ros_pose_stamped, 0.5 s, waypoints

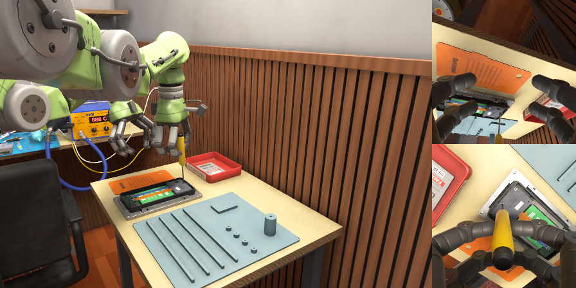R 523 165 921, 0 -1 -100, -82 -57 0, 11, tips 19 -14 130, 18 13 131, -18 6 130, -18 -6 130. L 506 323 895, 9 -42 -90, 98 22 0, 60, tips 18 38 138, 18 -38 139, -18 -39 139, -18 38 139. Base. Camera 116 -478 1218, 61 72 -34, 76 -65 0
right_pose: {position: {x: 0.5234, y: 0.1650, z: 0.9207}, orientation: {x: 0.885, y: -0.466, z: 0.002, w: 0.002}}
right_gripper: {position: 0.0109}
right_thumb: {thumb_x: 0.0187, thumb_y: -0.0143, thumb_z: 0.1303}
right_index: {index_x: 0.0184, index_y: 0.0126, index_z: 0.1308}
right_middle: {middle_x: -0.0184, middle_y: 0.0060, middle_z: 0.1297}
right_ring: {ring_x: -0.0184, ring_y: -0.0056, ring_z: 0.1297}
left_pose: {position: {x: 0.5060, y: 0.3233, z: 0.8947}, orientation: {x: 0.611, y: 0.760, z: -0.136, w: 0.171}}
left_gripper: {position: 0.0603}
left_thumb: {thumb_x: 0.0182, thumb_y: 0.0378, thumb_z: 0.1381}
left_index: {index_x: 0.0184, index_y: -0.0385, index_z: 0.1388}
left_middle: {middle_x: -0.0184, middle_y: -0.0387, middle_z: 0.1389}
left_ring: {ring_x: -0.0184, ring_y: 0.0383, ring_z: 0.1388}
base: {forward: 0.0000, left: 0.0000, turn_left: 0.000}

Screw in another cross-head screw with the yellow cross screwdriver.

right_pose: {position: {x: 0.5375, y: 0.1703, z: 0.9204}, orientation: {x: 0.635, y: -0.772, z: 0.002, w: 0.002}}
right_gripper: {position: 0.0000}
right_thumb: {thumb_x: 0.0186, thumb_y: -0.0053, thumb_z: 0.1253}
right_index: {index_x: 0.0214, index_y: -0.0014, index_z: 0.1228}
right_middle: {middle_x: -0.0184, middle_y: -0.0054, middle_z: 0.1222}
right_ring: {ring_x: -0.0184, ring_y: 0.0058, ring_z: 0.1222}
left_thumb: {thumb_x: 0.0182, thumb_y: 0.0377, thumb_z: 0.1382}
left_index: {index_x: 0.0184, index_y: -0.0389, index_z: 0.1385}
left_middle: {middle_x: -0.0184, middle_y: -0.0388, middle_z: 0.1391}
left_ring: {ring_x: -0.0184, ring_y: 0.0386, ring_z: 0.1390}
base: {forward: -0.0001, left: -0.0001, turn_left: 0.000}
